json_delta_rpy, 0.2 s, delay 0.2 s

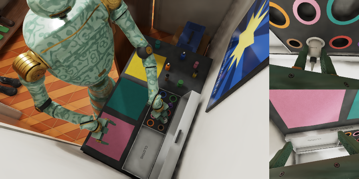R 379 -218 162, 44 18 -88, -38 92 -1, 110. L 563 88 58, 52 -6 -85, 10 99 -1, 29. Base. Camera 635 -207 1299, -27 24 -93, 75 66 -5

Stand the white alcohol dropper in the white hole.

{"left": {"position": {"x": 0.0, "y": 0.3, "z": -0.9}, "grip": 0.22}}
